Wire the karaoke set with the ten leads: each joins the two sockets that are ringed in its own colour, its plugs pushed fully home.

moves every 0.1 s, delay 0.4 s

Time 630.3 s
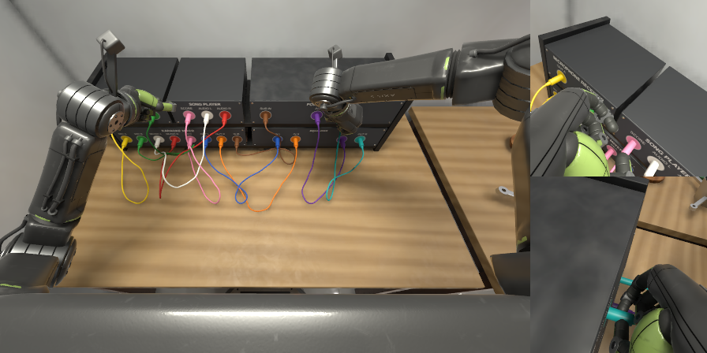C558 R551620373486588545598517496000t515538603i518559608m506546562r489543555l478542551e587541311 L442594359552566554581482444015t517474607i517432608m506456574r490460566l479461559e401605271 E500558

R500499498t500499500i500501500 L477501473500507500500
R499499498t499497500i499503500 L465500464500511500500
Rt499495501i499505499 L456499460500513500500
R500499498t501489502i499508499m500499505r500498504l500498503 L452498461500513500500
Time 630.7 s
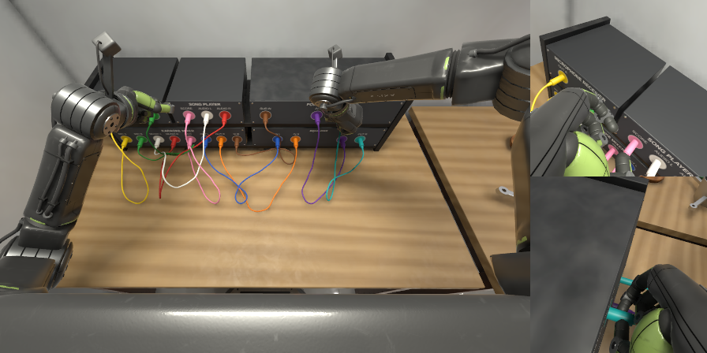C558 R551620372486588545598517495000t514538603i518558608m506546562r489543555l478542551e586541311 L441594356553566553580482442015t517474607i517432608m506456574r490460566l479461559e400605269 E500558

R501497497t502491502i499508499m500499506r500499504l500499504 L450497463500513500500e490491441
R502493495t503494501i500505499m500498508r500498507l501498506 L450498464500512500500
R504486490t502499501i500501500m500499507r500499504l501499502 L452499464501512500500
R506479485501499500500i500498500r500500502l501498503 L456499466501511501500
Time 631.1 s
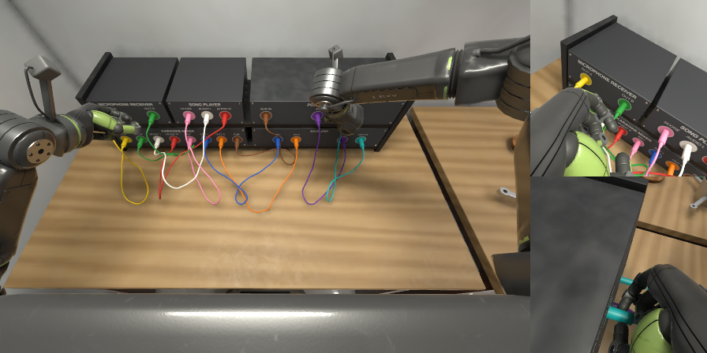C559 R551620371486588545598517496004t514535604i518562608m506546562r489543555l478542551e587541310 L428594343560566545571482432015t517474607i517432608m506456574r490460566l479461559e387600246 E500558

R510470478503496500500t501500501m500500503r500500502l501499503 L467498473500509501500
R515462472504493500500m500500502 L480498482500506500500
R524458468505491501500r500500502 L492499490500503500500
R531457467506490502500r500500502l500500501 L499499496
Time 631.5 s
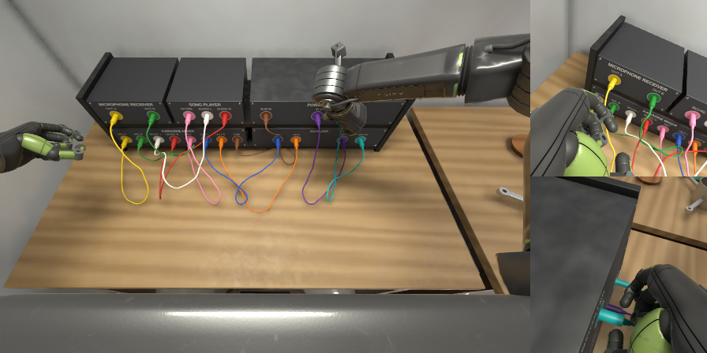C559 R552616369486588545598517496015t516526606i517569607m506543572r490540562l478540556e589539309 L403594325568565532556482419015t517474607i517432608m506456574r490460566l479461559e386598225 E500558

R536458467506490502500e550487445
R539459468506489502500
R539460468506489502500r500500501
R539460469507489502500
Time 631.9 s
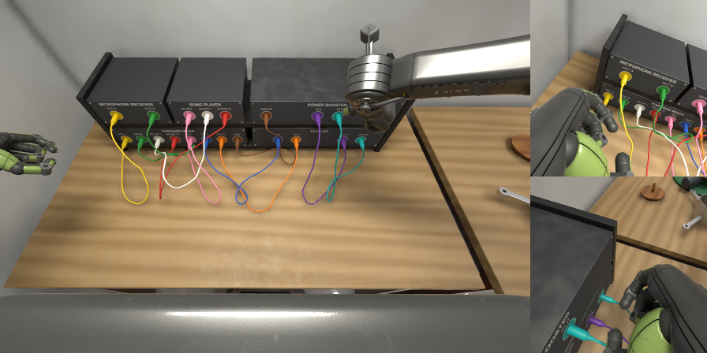C559 R559601359482585549598518506014t517526607i517568607m506543574r490541564l479539559e604530298 L396594318571565527549483415015t517474607i517432608m506456574r490460566l479461559e387599220 E500558

R539459469507489502500
R539460469506489502500
R539460470506489502500
R539460470506489503500
